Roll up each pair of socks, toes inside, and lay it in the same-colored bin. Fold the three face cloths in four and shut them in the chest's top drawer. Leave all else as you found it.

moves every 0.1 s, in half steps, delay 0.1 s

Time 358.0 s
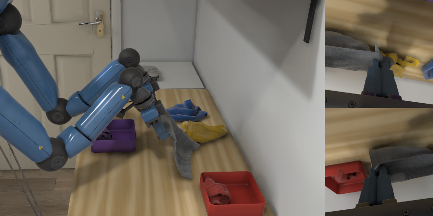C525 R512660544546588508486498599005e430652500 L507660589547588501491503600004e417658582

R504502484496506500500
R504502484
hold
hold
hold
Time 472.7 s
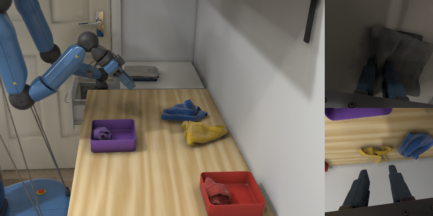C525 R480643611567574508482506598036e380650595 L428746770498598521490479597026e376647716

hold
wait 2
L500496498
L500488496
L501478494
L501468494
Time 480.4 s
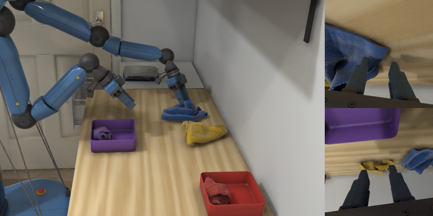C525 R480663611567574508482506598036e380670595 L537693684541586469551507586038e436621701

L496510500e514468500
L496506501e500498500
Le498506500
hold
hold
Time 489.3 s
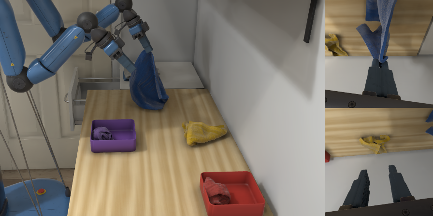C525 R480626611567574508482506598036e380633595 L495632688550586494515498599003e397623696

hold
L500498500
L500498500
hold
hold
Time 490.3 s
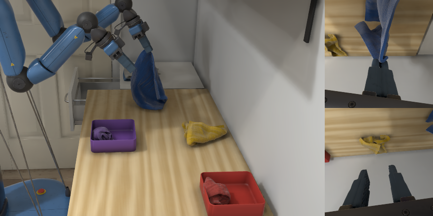C525 R480626611567574508482506598036e380633595 L495632688550587495515497599003e397623696

hold
hold
hold
hold
hold
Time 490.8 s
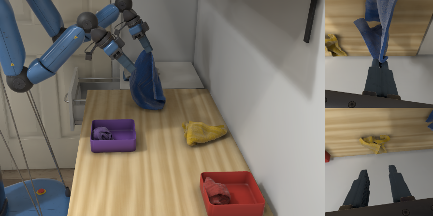C525 R480626611567574508482506598036e380633595 L495632688550587495515497599003e397623696

hold
hold
hold
hold
hold
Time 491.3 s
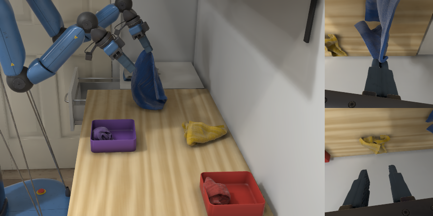C525 R480626611567574508482506598036e380633595 L495632688550587495515497599003e397623696

hold
hold
hold
hold
hold
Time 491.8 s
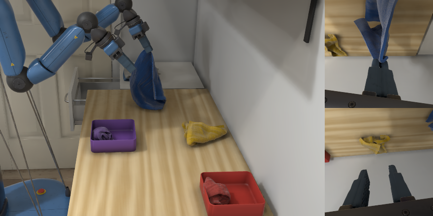C525 R480626611567574508482506598036e380633595 L495632688550587495515497599003e397623696

hold
hold
hold
hold
hold
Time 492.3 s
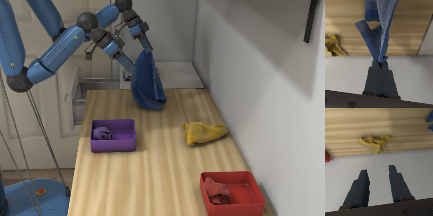C525 R480626611567574508482506598036e380633595 L495632688550587495515497599003e397623696

hold
hold
R500502502500494502503 L494498501
R499506506500486502500 L488498501
R499510510498476502500 L484496502
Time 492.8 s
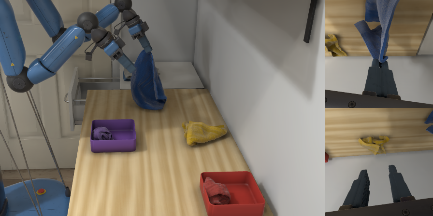C525 R480626612566574511477506597036e381633595 L493632688550587495515497599003e396624696

R498514514498468504505 L477494503
R500516516498466504500 L475496503
R500518518498466504500 L477496503
R500518520498466504500 L477496503500500500500
R499520522498466504500 L477496503
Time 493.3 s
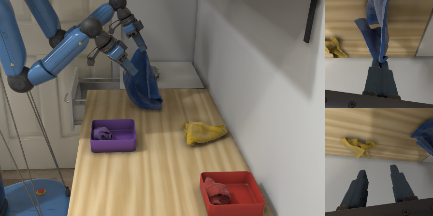C525 R480631616557577529448507585041e383633594 L487631689550587495515497599003e392626696

R499522524498466504500 L478494501500500498500
R499522524498466504503 L477496503
R499522524498466504500 L477496503
R499522526498466504504 L479494503
R499524526500466504500 L479496503
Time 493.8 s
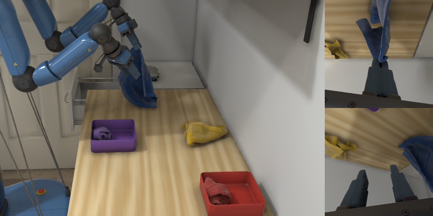C525 R480638623542580543422507563045e387632594 L481630690551586495515497599003e388628697

R499524526500466504500 L479496503
R499524528500468502500 L480496502
R498524530502468502500 L477496503
R498526534504466502500 L477496503
R500526536506466501503 L479496503
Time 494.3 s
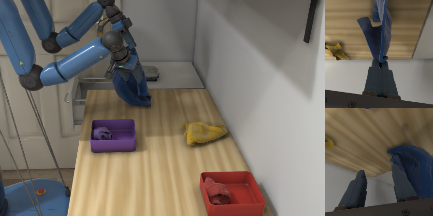C525 R480645632524580555406504535045e393630594 L475629690551586495515497599003e384629697

R501528538506466501500 L479496503
R501530540504466502500 L479496503
R499530542504466502500 L481496504
R499530544504468500500 L481496504
R501532544504468500500 L479496503
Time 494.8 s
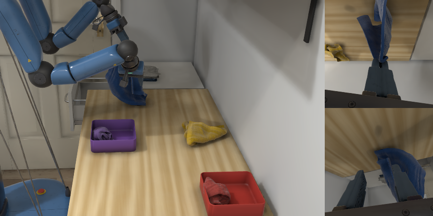C525 R480653643503577563400502503048e402627596 L470628691551586495515497599003e380630698

R502534547504466502500 L480496502
R502534549504466502500 L482496502
R502534549504468500500 L483496504
R501528540504474500500 L485496504
R501520528502482500500 L488498502
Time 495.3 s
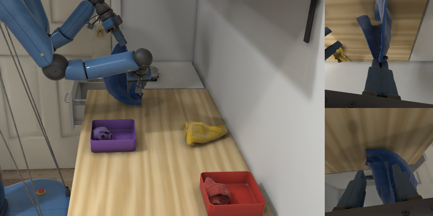C525 R481663656482575564404500472048e413621602 L465627692551586495515497599003e377631698

R500508514502492500500
R500502504500498500500
hold
hold
hold
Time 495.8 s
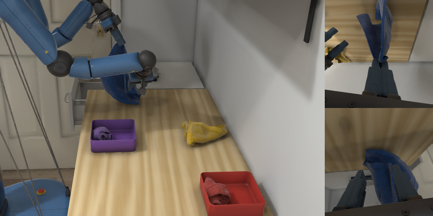C525 R481664658479575563405500468048e415620603 L464627692551586495515497599003e376631698

hold
L500498500498500498500
hold
L498500500
hold
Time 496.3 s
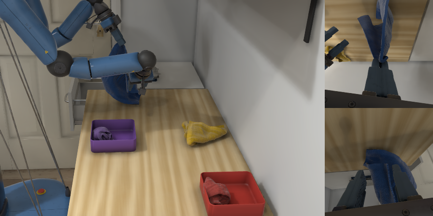C525 R481664658479575563405500469048e415620603 L464627692551586495515497599003e376631698

hold
hold
hold
hold
hold
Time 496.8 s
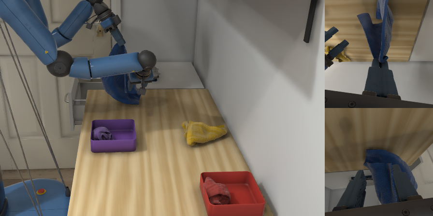C525 R481664658479575563405500469048e415620603 L464627692551586494515497599003e376631698

hold
hold
hold
hold
hold
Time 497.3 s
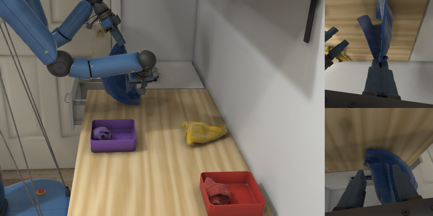C525 R481664658479575563405500469048e415620603 L464627692551586494515497599003e376631698

hold
hold
hold
hold
hold
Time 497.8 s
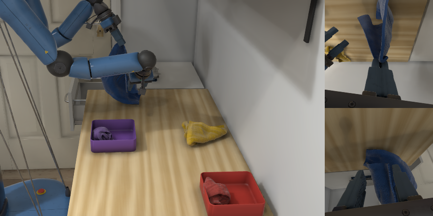C525 R481664658479575563405500469048e415620603 L464627692551586494515497599003e376631698

hold
hold
hold
R489502505508500501500
R480504512516502504496
R471508519521504507500
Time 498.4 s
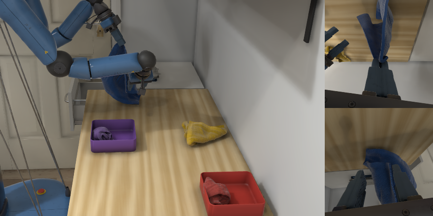C525 R479664659479572566405501469048e413621602 L464627692551586494515497599003e376631698

R465510526527504509492
R466510528529504510500
R474512529529504508500
R482514528519504506500
R487516527508502503500
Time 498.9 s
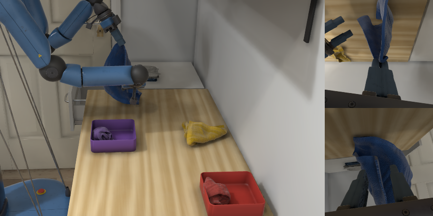C525 R471668666477552582404501473040e408624601 L464627692551586495515497599003e376631698

R491514527
R491514527
R493516527
R493516525
R495512522
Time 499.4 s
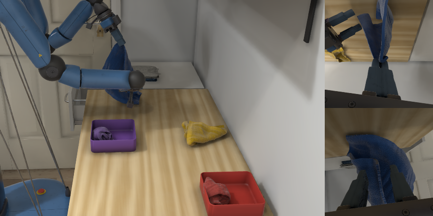C525 R469672673477550583404500473040e408624603 L464627692551586495515497599003e376631698

R496508516
hold
R500500502
R500500500
hold
